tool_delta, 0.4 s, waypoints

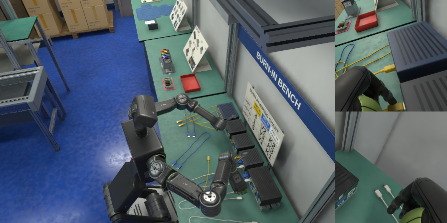R 296 1328 700, 16 99 7, 37 0 -93, 12, tips 15 28 125, 15 66 125, 6 43 74, -10 41 66, -21 40 59. L 282 1420 1238, 33 93 13, 32 2 -95, 0, tips 11 -36 124, 16 -58 125, 7 -45 62, -10 -43 55, -22 -42 51. Base. Camera 1498, -6 70 71, 100 8 0

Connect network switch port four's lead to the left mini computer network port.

R501500501500500500499t500500500i500500500m500500500r500500500l500500500 L507503503501502498499t510471487i507531484m500500500r500500499l500500500
